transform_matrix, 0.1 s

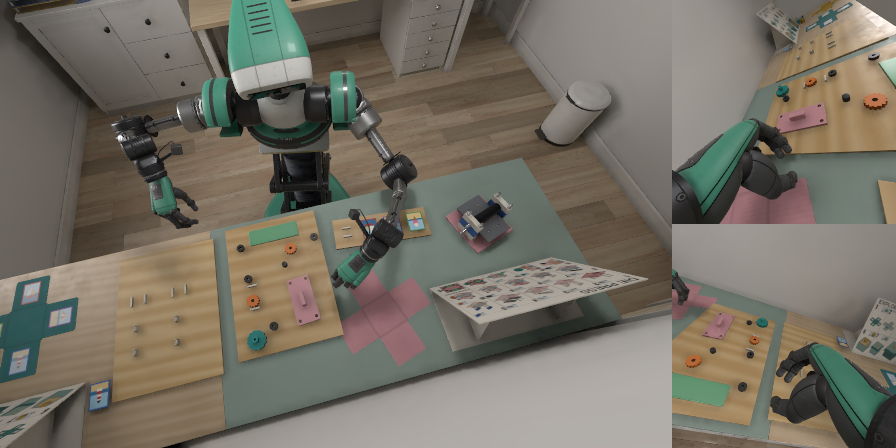R 467 -252 211, 0 31 -95, 100 0 0, 28, tips 15 25 125, 24 68 125, 6 68 125, -10 40 66, -21 39 59. L 631 182 91, -4 -11 -99, -64 77 -6, 27, tips 15 -26 124, 23 -68 125, 6 -67 125, -10 -40 66, -21 -39 60. Base. Camera 909 179 1021, -43 -2 -90, 3 100 -4
right matrix: 0.002 1.000 -0.004 0.467 0.951 -0.001 0.310 -0.252 0.310 -0.005 -0.951 0.211; gripper: 0.028; thumb: 0.015 0.025 0.125; index: 0.024 0.068 0.125; middle: 0.006 0.068 0.125; ring: -0.010 0.040 0.066; little: -0.021 0.039 0.059
left matrix: -0.767 -0.640 -0.041 0.631 -0.633 0.766 -0.115 0.182 0.105 -0.062 -0.993 0.091; gripper: 0.027; thumb: 0.015 -0.026 0.124; index: 0.023 -0.068 0.125; middle: 0.006 -0.067 0.125; ring: -0.010 -0.040 0.066; little: -0.021 -0.039 0.060
base: 0.000 0.000 0.000

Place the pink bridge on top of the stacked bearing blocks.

right matrix: 0.002 1.000 -0.005 0.467 0.950 -0.001 0.312 -0.252 0.312 -0.005 -0.950 0.211
left matrix: -0.854 -0.519 -0.029 0.649 -0.516 0.853 -0.075 0.131 0.064 -0.050 -0.997 0.088; thumb: 0.015 -0.025 0.124; index: 0.024 -0.068 0.126; middle: 0.006 -0.068 0.125; ring: -0.010 -0.041 0.066; little: -0.021 -0.038 0.059
